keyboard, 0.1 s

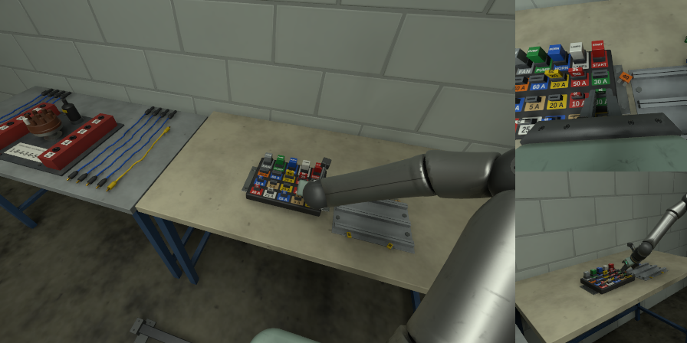R 199 620 525, 21 71 67, 96 0 -29, 18. Base. Camera 688, 0 71 70, 100 0 0

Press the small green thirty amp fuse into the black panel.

> x18
